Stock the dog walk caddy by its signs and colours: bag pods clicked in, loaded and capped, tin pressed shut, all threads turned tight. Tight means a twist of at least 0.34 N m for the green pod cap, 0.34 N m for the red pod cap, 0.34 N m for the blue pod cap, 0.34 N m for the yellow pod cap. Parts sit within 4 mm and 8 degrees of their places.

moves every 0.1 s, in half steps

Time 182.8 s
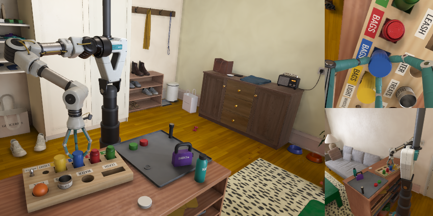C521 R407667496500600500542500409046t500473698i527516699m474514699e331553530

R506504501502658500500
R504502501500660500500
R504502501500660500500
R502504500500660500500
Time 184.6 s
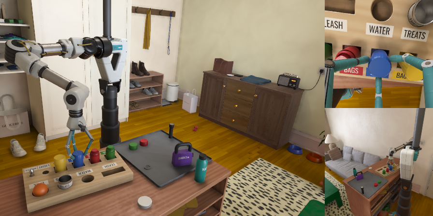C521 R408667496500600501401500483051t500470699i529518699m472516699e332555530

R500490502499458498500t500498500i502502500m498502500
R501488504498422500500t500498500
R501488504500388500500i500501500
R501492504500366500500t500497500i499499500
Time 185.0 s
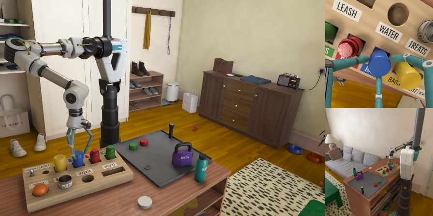C521 R408666496500600500413500450055t500468699i530519699m470517699e331553530

R499494504500354500500i500499500
R499496504500348500500t500497500
R499496506500346500500m499500500
R499498504498346500500t500499501
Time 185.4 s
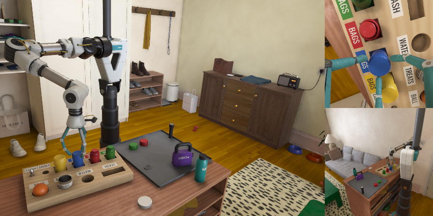C521 R407665496500600500488501401057t500465699i530518699m470517699e331553530

R499498504498346500500
R498498501498346500500
R498500501500348500500
R498504501500358500500t500505500i496497500m504498500
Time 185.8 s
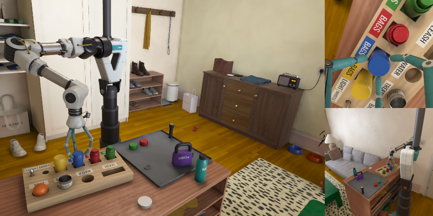C521 R407665496500600500567500426057t500465700i530518699m469517699e331553530

R500506502500376500500
R500504502500406500500t500506500m504498500
R500500502500444500500t500506500i496498500m504498500
Rt500504499i495497499m506498499
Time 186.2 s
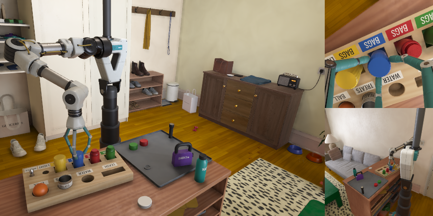C521 R407666496500600501594500466049t500470700i527516700m472515700e331553530

R499500504t500513496i483489495m518491495
R501502504500512500500t500522493i473483490m529484490
R501504504500542500500t500525492i469481488m532482488
R501504504500578500500
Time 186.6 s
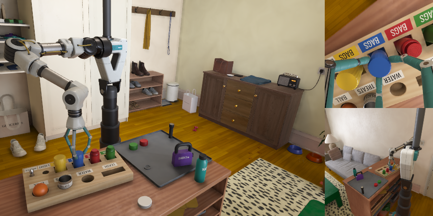C521 R407667496501600500590500457045t500472699i526515699m474516699e331553530

R501504504500612500500i469482489
R503504505500624500500i468482489m530481489
R503504505500618500500
R503504505500590500500
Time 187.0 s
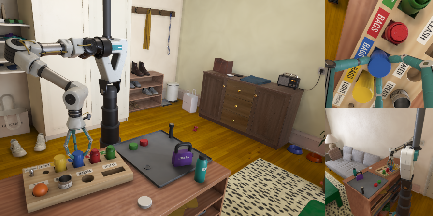C521 R407667496501600500547500412045t500472699i526515699m474515699e331553530

R501504504500554500500
R501504504500526500500
hold
hold
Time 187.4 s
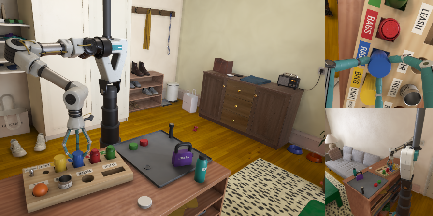C521 R407667496501600500532499405045t500472698i526515699m474515699e331553530

hold
R501506504502520500500
R501506504502540500500
R503508503502554500500
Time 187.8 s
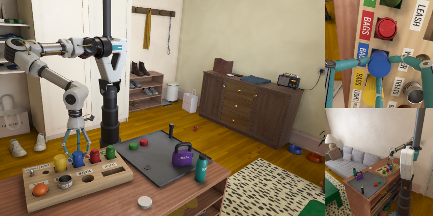C521 R407667496501600500524500403045t500473698i526515699m474515699e331553530

R503506503500560500500t500523493i468483488
R503506505500562500500
R501506504500562500500
R501506502502564500500
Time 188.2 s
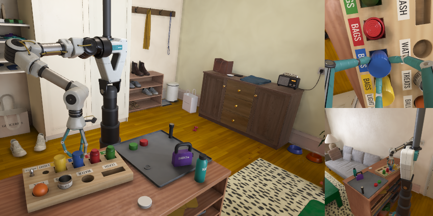C521 R407667496500600500487500401045t500473698i525516698m474515699e331554530

R501506502502564500500
R501506502502564500500
R501506502500564500500
R501506502500564500500i468485489m530479488
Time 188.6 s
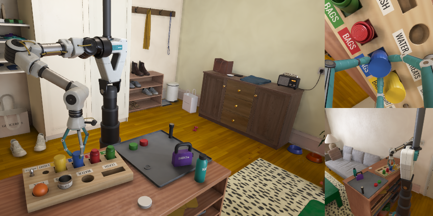C521 R407667496500600500458500409045t500473698i527513698m476518699e332554530

R501506502500562500500i466488489m528477489
R501506502500552500500t500522494i465490489m526474489
R501506502500540500500i464493489m524472489
R501506502502530499500i462494489m523470489
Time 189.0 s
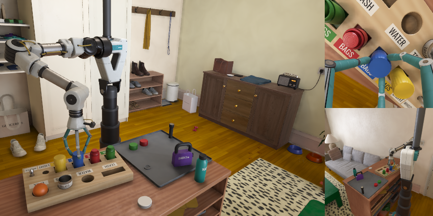C521 R407667496500600500434500425045t500473698i528510698m478521698e332554530

R500498502500500500500i462496489m522468489
R500498502i461497489m521467489
hold
Ri461498489m522467489
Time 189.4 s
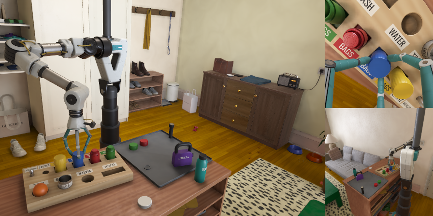C521 R408667496500600499435500424045t500473698i526511698m476519699e332554530

hold
Rt501521494i464495489m524470489
R499498504500502500500t500510497i484496496m512487496
R499498504502498500500t500499500i500499500m501500500
R499496504502496499500i501500500m499500500
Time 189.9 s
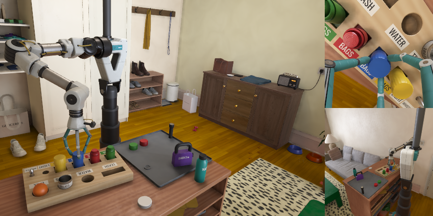C521 R408667496500600499436499423047t500472698i528511698m476520699e332554530

R500494502502494499500t500499500i501501500m498500500
R500494502500494500500t500498500i501501500m498500500
R500492502t500497500i502502500m498501500
R499486504t500497500m498501500
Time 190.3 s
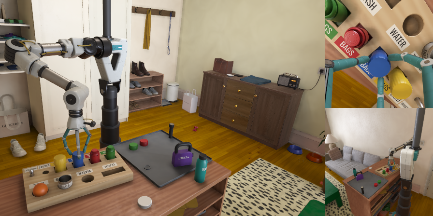C521 R407667496500600500438500421052t500469698i530513699m473521699e332554530

R501476504t500497500i501502500m498500500
R504464509500496500500t500497500i501503500m497498500
R513452515500490500500t500498501i500503501
R531452534500476500500t500495501i503504501m495500501
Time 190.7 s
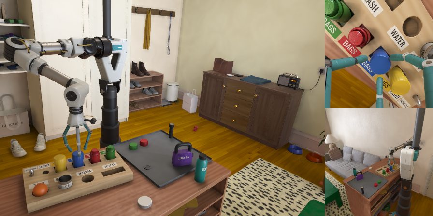C521 R408662497500600500440500420058t500465699i531516699m470519699e331552530

R553458556500460500500
R572474579500446500500m497500500
R588488590500436500500
R592500598500430500500
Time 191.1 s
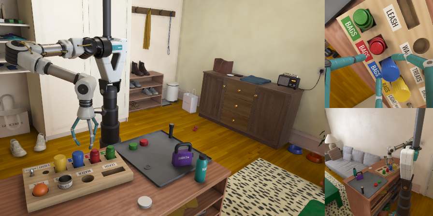C521 R418657507500600500463500407065t500461699i534519700m466520699e333557529

R596508601500428500500
R595512602500426500500
R597514603500426500500
R597516603500426498500
